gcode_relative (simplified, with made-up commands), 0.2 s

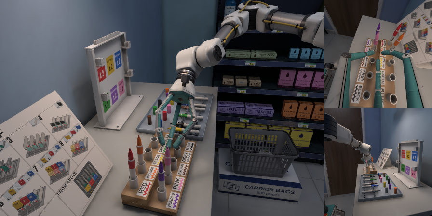R 567 65 98, 9 80 -59, 95 -25 -20, 25, tips 0 -20 199, 16 9 199, -16 9 199. Base. Camera 450 578 487, 22 -86 -46, -97 -24 -3

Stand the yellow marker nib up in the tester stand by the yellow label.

G91 G1 X-1.5 Y-16.7 Z-1.1 A-5.2 B3.5 C-5.2 S25.0
